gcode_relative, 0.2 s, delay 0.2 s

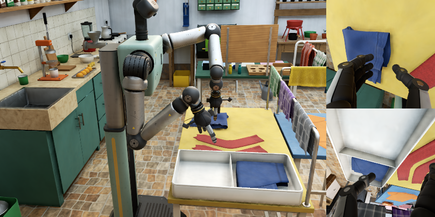R 423 -285 193, 42 2 -91, -33 94 -13, 106, tips 0 -21 144, 23 103 128, 0 103 129, -23 104 128. L 436 212 104, 0 34 -94, 1 -94 -34, 44, tips 0 37 145, 23 -25 147, 0 -25 147, -23 -25 147. Base. Camera 423 -1585 869, -16 91 -37, 99 16 -4

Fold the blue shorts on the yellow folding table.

T1 G91 G1 X0.1 Y0.3 Z0.1 A0.0 B0.0 C0.0 S106.2
T2 G91 G1 X-3.3 Y14.4 Z1.1 A-2.6 B-0.1 C0.0 S71.8
T2 M100 (thumb) 0.0 4.5 0.0
T2 M100 (index) 0.0 -3.7 0.0
T2 M100 (middle) 0.0 -3.5 0.0
T2 M100 (ring) 0.0 -3.5 0.0
